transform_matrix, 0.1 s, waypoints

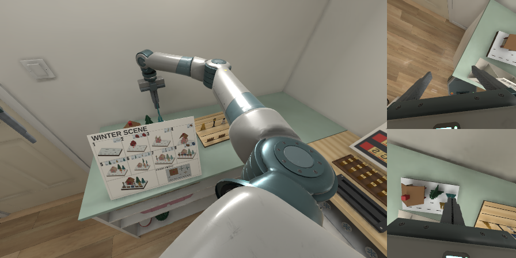R 723 -395 177, 0 0 -100, -35 -94 0, 2. L 684 160 308, 0 0 -100, 9 -100 -1, 128. Base. Head -47 44. Camera 113 -61 629, 49 -53 -70, -73 -68 0
right matrix: 0.937 -0.348 -0.001 0.723 -0.348 -0.937 0.001 -0.395 -0.001 0.000 -1.000 0.177; gripper: 0.002
left matrix: 0.996 0.088 -0.005 0.684 0.088 -0.996 0.005 0.160 -0.004 -0.005 -1.000 0.308; gripper: 0.128
base: 0.000 0.000 0.000
head: -0.822 0.769

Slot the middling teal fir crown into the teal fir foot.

right matrix: 0.940 -0.341 -0.001 0.722 -0.341 -0.940 0.000 -0.395 -0.001 0.000 -1.000 0.145; gripper: 0.000
left matrix: 0.997 0.076 -0.004 0.684 0.076 -0.997 -0.001 0.160 -0.004 0.001 -1.000 0.308
head: -0.819 0.769
